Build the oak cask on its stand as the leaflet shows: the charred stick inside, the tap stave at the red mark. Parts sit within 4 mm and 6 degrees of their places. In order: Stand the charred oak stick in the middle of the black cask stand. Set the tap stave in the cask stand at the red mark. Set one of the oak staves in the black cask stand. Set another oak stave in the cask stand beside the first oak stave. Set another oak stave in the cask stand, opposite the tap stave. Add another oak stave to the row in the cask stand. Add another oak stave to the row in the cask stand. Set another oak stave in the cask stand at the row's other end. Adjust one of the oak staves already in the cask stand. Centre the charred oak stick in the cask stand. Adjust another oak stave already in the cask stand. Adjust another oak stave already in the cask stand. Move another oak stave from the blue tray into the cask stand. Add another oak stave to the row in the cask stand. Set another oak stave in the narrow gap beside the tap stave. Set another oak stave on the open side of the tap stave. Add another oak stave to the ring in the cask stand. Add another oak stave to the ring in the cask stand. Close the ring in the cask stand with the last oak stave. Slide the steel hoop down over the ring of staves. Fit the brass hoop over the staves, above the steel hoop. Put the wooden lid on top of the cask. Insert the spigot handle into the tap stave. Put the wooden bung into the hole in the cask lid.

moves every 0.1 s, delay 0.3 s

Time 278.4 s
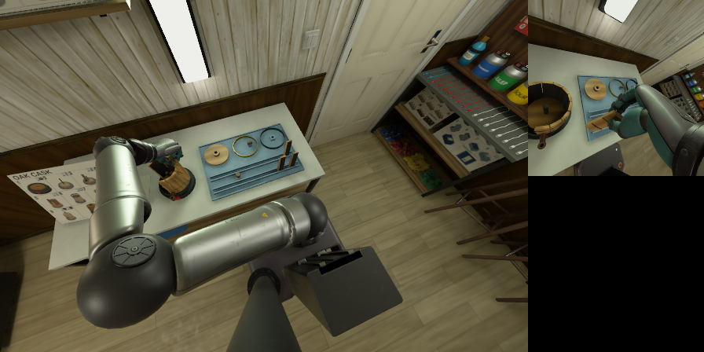C564 R417641336500600497534503594007t515534624i523557625m507556625r490543556l478541551e464559246

hold
R502499500
hold
hold
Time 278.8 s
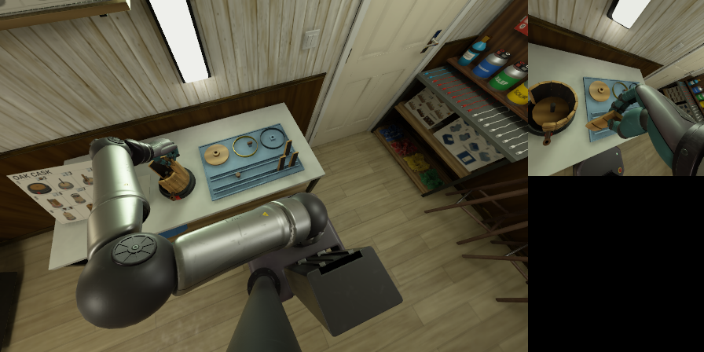C564 R415641335499600497529503596007t515534624i523557625m507556625r490543556l478541551e465559246

hold
R494499498
R484499495
R471500491501499500500
R460500488
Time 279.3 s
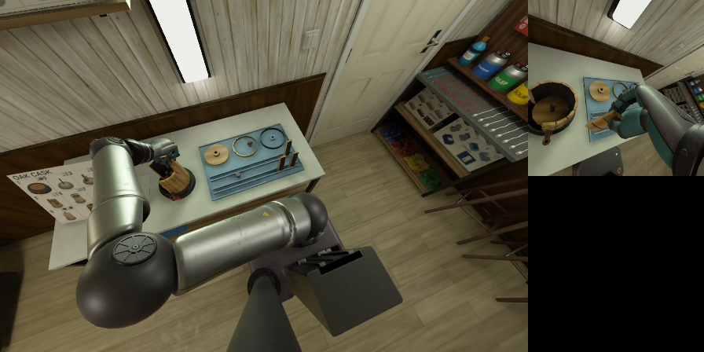C564 R415641335500600497529503596007t515534624i523557625m507556625r490543556l478541551e465559246

R450499484502499500500
R444499482501499500500
R441499482501498500500
R442502482501498501500
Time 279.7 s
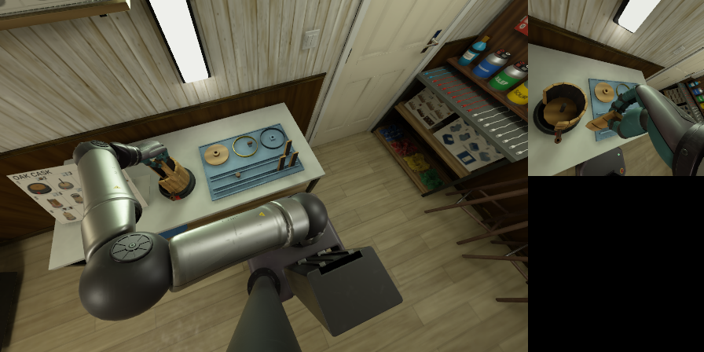C564 R404641333500600498528502596007t515534624i523557625m507556625r490543556l478541551e462562247

R450513485
R461527488502499500500
R477544492504498499500e483542504
R491554496506497499500e488542493
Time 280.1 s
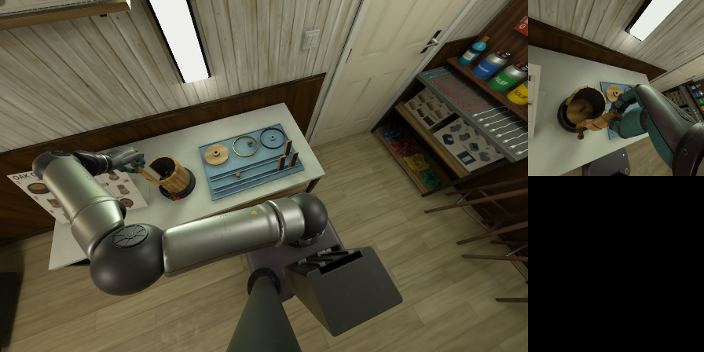C564 R384641327500600500527500596007t515534624i523557625m507556625r490543556l478541551e455572251

R500558499508497499500
R505556502508497499500
R506549506
R506540509
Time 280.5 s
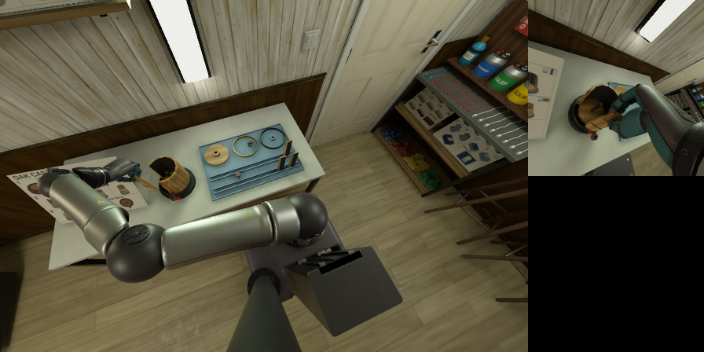C564 R376656324501600504524495597007t515534624i523557625m507556625r490543556l478541551e449585254

R505529510501499500500
R504519508
R502510504
hold
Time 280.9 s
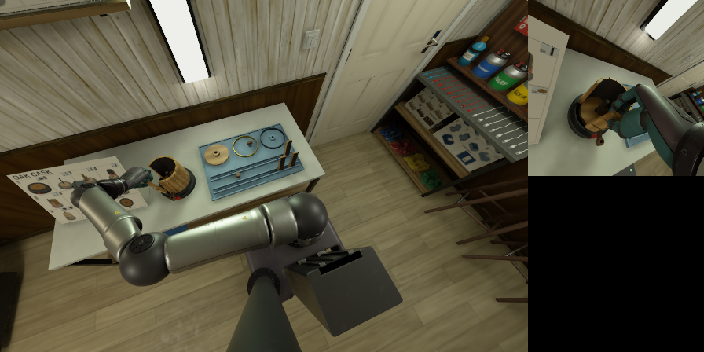C564 R378672327502599510522489597007t515534624i523557625m507556625r490543556l478541551e447596252

hold
R502499500
hold
hold
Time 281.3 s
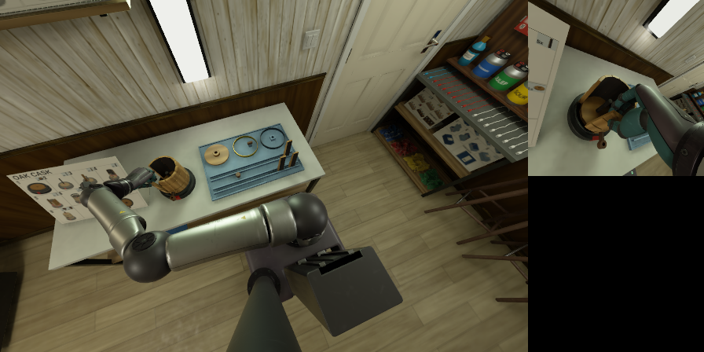C564 R378676328503599511522489597007t515534624i523557625m507556625r490543556l478541551e446599253

hold
R503500500t500508498i500497500
R504502501501499500500
R504504501
R503506500
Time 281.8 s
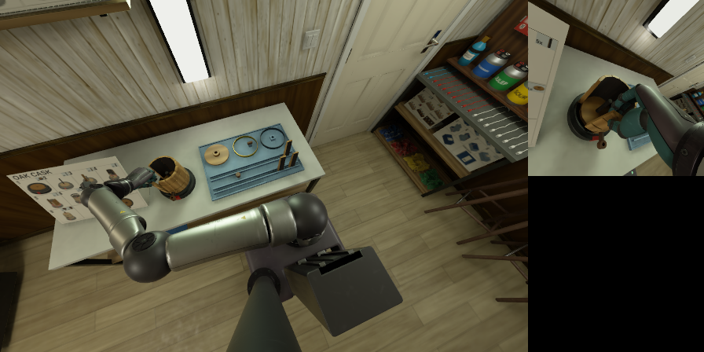C564 R378676329502599511522489597007t515534624i523557625m507556625r490543556l478541551e446599253

R502505499
R501504498
R501502496
R501501495
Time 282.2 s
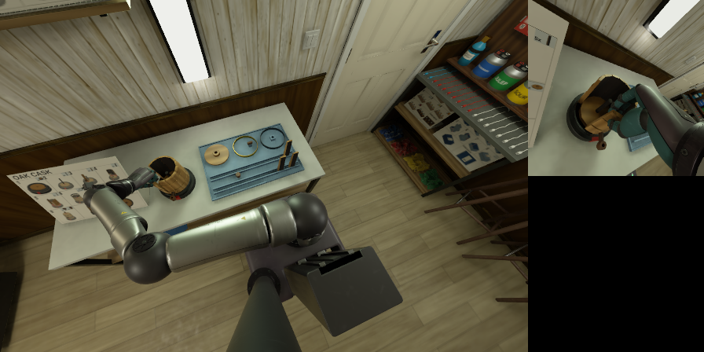C564 R379678329502599511521488597007t515535624i524557626m507557625r490543556l478541551e446599252

R501501495
R501502496
R501504500498499500500
R503505504496498499500
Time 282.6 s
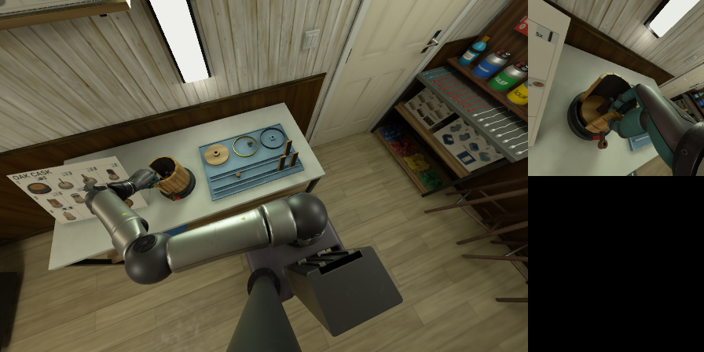C564 R379679328502599512521488597007t515535624i524557626m507557625r490543556l478541551e446600252

R504506509493498499500
R505507511492498499500
R505507511493498499500
R504507508495499499500
